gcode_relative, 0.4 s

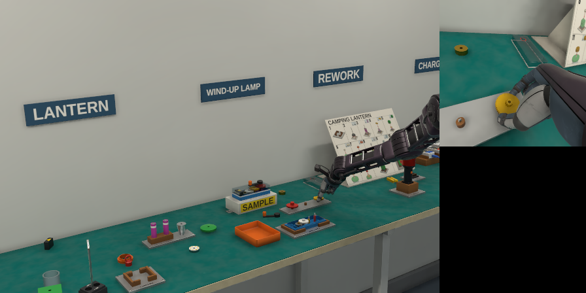R 296 -715 25, 40 -11 -91, -26 -97 0, 19, tips 12 18 105, 13 61 105, 5 37 53, -8 35 48, -18 34 43. Base. Camera 710 1189 737, -2 -97 -25, -100 3 -3

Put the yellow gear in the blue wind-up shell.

G91 G1 X0.0 Y0.4 Z5.6 A0.0 B0.0 C0.0 S3.5
M100 (little) -0.3 0.9 -0.9
